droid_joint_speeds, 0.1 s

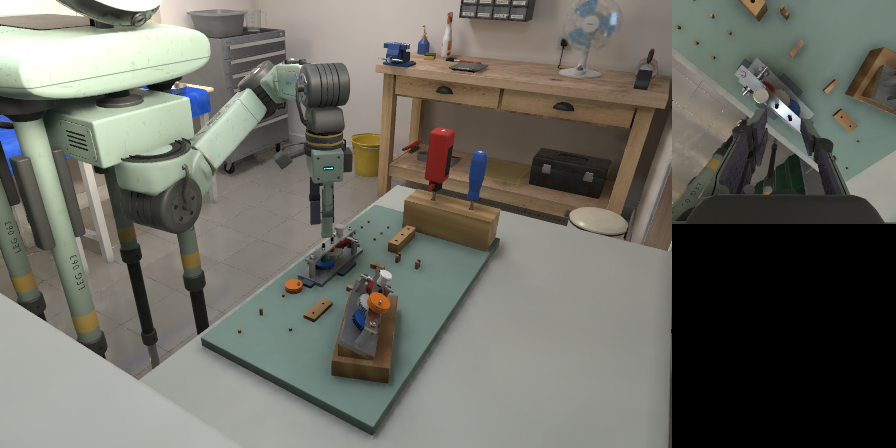R joints -97 111 59 127 -126 -99 -82, 507 132 972, 0 0 -100, 68 -73 0, 43. Torso joints 574. Base. Camera 941 -519 1384, -47 75 -47, 84 54 1

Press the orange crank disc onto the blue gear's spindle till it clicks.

[0.48, 0.02, -0.02, 0.33, -0.04, 0.17, -2.24, 0.65, 0.007, 0.000, 0.000, 0.00]
